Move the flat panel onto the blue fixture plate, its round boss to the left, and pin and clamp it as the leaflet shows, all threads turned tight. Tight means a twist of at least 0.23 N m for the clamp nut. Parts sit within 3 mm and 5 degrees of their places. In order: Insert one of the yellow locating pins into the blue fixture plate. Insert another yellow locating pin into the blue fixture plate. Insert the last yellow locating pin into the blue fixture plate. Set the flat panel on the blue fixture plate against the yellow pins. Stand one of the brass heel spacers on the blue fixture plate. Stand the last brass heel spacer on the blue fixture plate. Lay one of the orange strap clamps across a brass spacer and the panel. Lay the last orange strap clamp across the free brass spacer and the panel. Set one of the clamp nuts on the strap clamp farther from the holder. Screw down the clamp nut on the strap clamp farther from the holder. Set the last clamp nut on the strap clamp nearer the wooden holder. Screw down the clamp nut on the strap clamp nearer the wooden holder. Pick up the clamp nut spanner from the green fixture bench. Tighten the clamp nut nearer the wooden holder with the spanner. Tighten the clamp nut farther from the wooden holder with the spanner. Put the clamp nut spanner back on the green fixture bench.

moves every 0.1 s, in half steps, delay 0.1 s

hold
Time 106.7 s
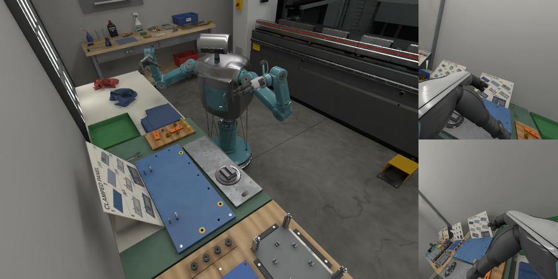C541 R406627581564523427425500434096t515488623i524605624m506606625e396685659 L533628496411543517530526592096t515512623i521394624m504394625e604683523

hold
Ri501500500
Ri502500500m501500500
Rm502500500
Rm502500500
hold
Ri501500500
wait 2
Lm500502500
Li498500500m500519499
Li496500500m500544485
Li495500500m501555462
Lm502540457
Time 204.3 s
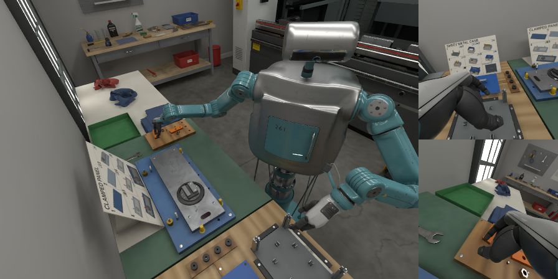C541 R415690495470594483451500587014t515527624i515568626m506543574e507664512 L565664341462587533566500575037t515489624i515418626m506456574e664655354

R494500522500504500500t500482500i500517500
R494500522500504500500t500481500i500517500
R494500522500506500500t500482500i500516500
R494502522t500485499i500513499
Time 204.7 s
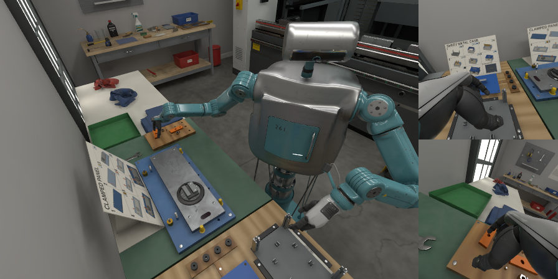C541 R414690499469594484453500588047t515505625i515590626m506543574e507663512 L565664341462587533566500575037t515489624i515418626m506456574e664655354

R492504521500504500500i500508499
R494504522500506500500
R494504522500506500500
R494504522500506500500
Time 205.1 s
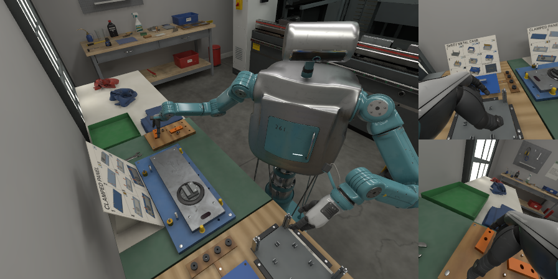C541 R412690504469594485457500590068t515490624i515602625m506543574e506663512 L565664341462587533566500575037t515489624i515418626m506456574e664655354

R493504519500506500500
R493506519500506500500
R495506520500506500500
R494508522
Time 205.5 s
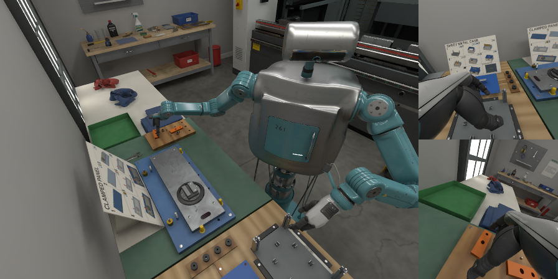C541 R411691508468594486460500592068t515490624i515602625m506543574e505662512 L565664341462587533566500575037t515489624i515418626m506456574e664655354

R494508522502504501500
R495510520502504501500
R496510519500504500500
R495510516
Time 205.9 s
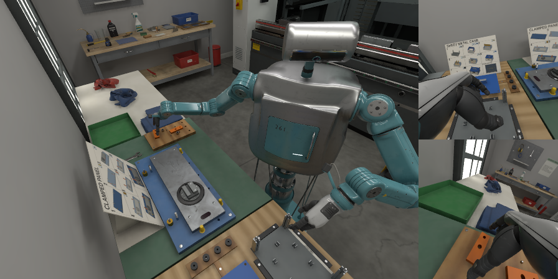C541 R410693513468594488463500593068t515490624i515602625m506543574e505662512 L565664341462587533566500575037t515489624i515418626m506456574e664655354

R496510511500502500500e497494505
R498508508
hold
hold
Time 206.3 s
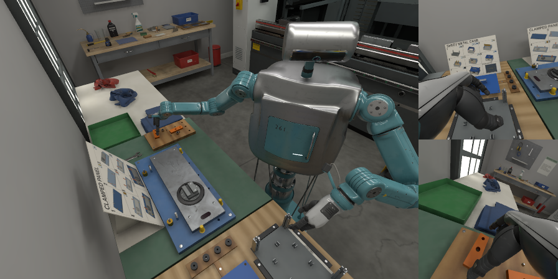C541 R409695516468594488465500594068t515490624i515602625m506543574e505661513 L564664341462587533566500575037t515489624i515418626m506456574e664655354

hold
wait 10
R495508497
R490518497
R492530498
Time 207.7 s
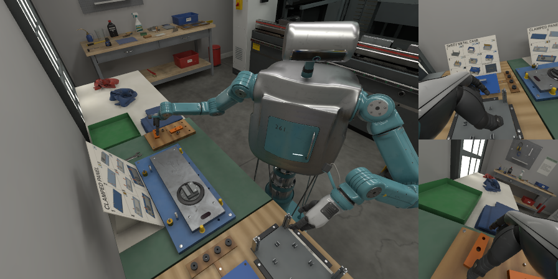C541 R408697515468594488465500594068t515490624i515602625m506543574e504662512 L565664341462587533566500575037t515489624i515418626m506456574e664655354

R497536498t500505501i500498501
R498532499t500507501i500495501
R500520500i500496500
R500510500t500504500i500496500
